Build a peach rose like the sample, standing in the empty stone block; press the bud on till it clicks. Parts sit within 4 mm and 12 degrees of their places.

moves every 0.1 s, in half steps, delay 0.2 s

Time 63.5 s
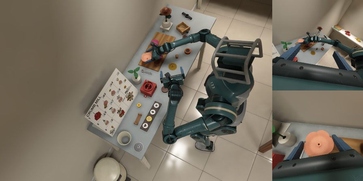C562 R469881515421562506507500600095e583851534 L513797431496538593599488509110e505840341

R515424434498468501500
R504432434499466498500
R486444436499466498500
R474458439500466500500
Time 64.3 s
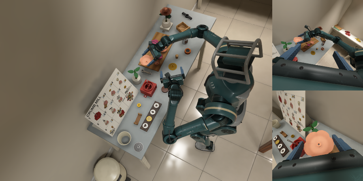C562 R467856489428562468459500591095e575839534 L513797431496538593599488510110e505840341

R492494491499494503500
hold
R500500500500500500500
hold
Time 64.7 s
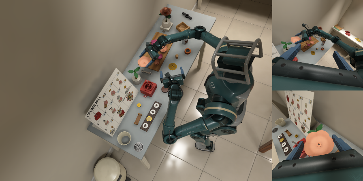C562 R465854486430561464454500589095e572839532 L513797431496538593599488509110e505840341

hold
hold
hold
R490502495
R475502487
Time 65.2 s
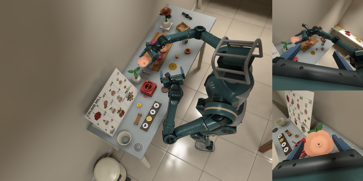C562 R465854486430561464454500589095e572839532 L513797431496538593599488509110e505840341

R455500476
R443500469
R438500465
R439500467
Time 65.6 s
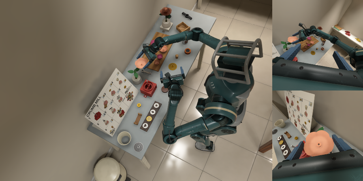C562 R457854482430561464454500589095e564839527 L513797431496538593599488510110e505840341

R452502476
R467504485
R483508492
R495510496
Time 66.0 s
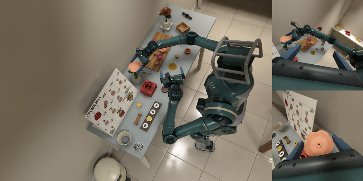C562 R446855476430561464454500589095e555837518 L513797431496538593599488510110e505840341

R500514500
R501514502
R500510500
hold
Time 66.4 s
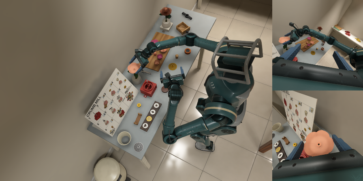C562 R446857476430561464454500589095e554838518 L513797431496538593599488509110e505840341

hold
hold
R500510500
R500522500
R500528500
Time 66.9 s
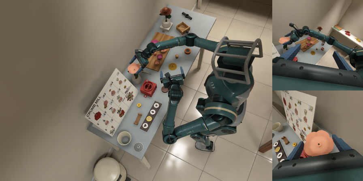C562 R445859475430561464454500589095e555839517 L513797431496538593599488509110e505840341

R500526500
R500518500
R500510500
hold
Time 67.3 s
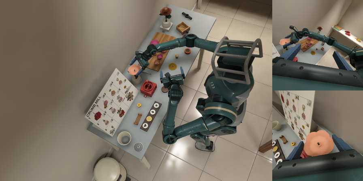C562 R445864475430561464454500589095e555841517 L513797431496538593599488509110e505840341

R500500500500500500511
hold
hold
hold
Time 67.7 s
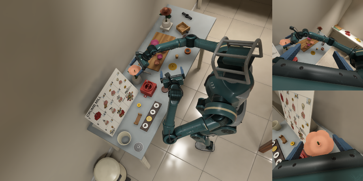C562 R445864475430561464454500589106e555842517 L513797431496538593599488509110e505840341

hold
hold
R501486502
R506468506
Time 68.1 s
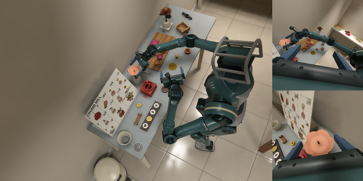C562 R445864475430561464454500589106e555842517 L513797431496538593599488509110e505840341

R519454519500502500500
R534452535499506498479
R550468558499510498500
R564488576502512499500
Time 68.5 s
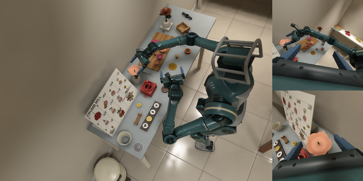C562 R449856479429561465456500590104e558838522 L513797431496538593599488509110e505840341

R570502582502514499500
R571506583499514498500
R570512582499514498500
R568516583500514500500
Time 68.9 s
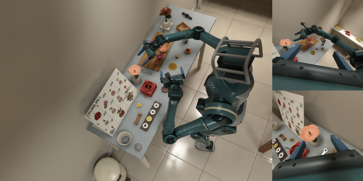C562 R464855496426562473465500594085e574838534 L513797431496538593599488509110e505840341

R567522581500514500500
R567526581499514498500
R568534578501514497500
R564542576502512499500
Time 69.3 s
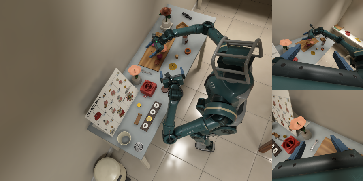C562 R478859514424562481476500597085e592838542 L513797431496538593599488509110e505840341

R560552573500512500500
R557560568500512500500
R554568563502512499500
R552570562502510499500
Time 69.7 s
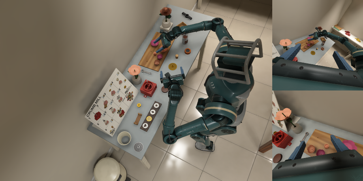C562 R490868528423563487484500599085e605836544 L513797431496538593599488509110e505840341

R549566556499510498500
R543558551499508498500
R530544538500506500500
R519530523500504500500
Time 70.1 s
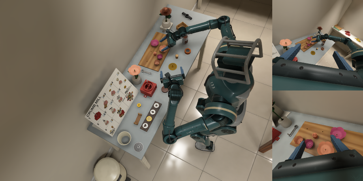C562 R502884542423563494492500600085e618833545 L513797431496538593599488509110e505840341

R510516513
hold
hold
hold
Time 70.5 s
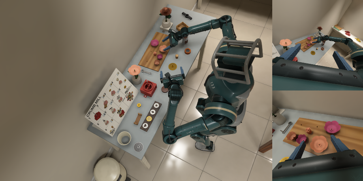C562 R504888545423563495494500600085e620833545 L513797431496538593599488509110e505840341

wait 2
R499502498500504500500
R496508498502510499500
R493514497502516499500e488504500
R490518499500520500500e487512498
R490518499498520501500
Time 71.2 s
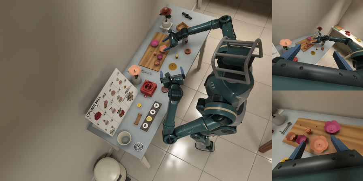C562 R504889545423564499499500600085e619834545 L513797431496538593599488509110e505840341

R493524500500518500500
R496522500
R499524498500504500500
R501514502
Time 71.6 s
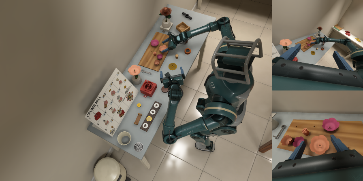C562 R502893545423563509511500599085e617837544 L513797431496538593599488509110e505840341

hold
R500500500
hold
R500500500500500500483
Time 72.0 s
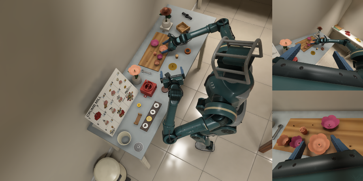C562 R502896545423563510513500599085e616839544 L513797431496538593599488509110e505840341

hold
hold
hold
hold
hold
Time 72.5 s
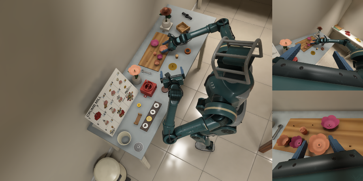C562 R502896545423563510513500599071e616839544 L513797431496538593599488509110e505840341

R499500498500500500496
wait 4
R500482500
R498464497
R490442487500496500500
R481434474500492500500
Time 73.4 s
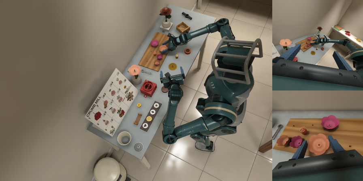C562 R502893544423563510513500599071e617838544 L513797431496538593599488509110e505840341

R465432451500486500500
R451436429500482500500
R445436419500480500500
R444438417500478500500e437508494
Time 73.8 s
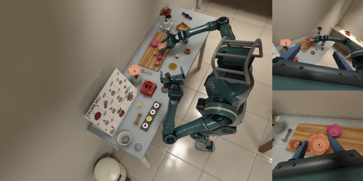C562 R496880536423563504505500600071e612837545 L513797431496538593599488509110e505840341

R444440417498476501500e431504491
R444442417498476501500e426504487
R443442416500476500500
R443444416500478500500
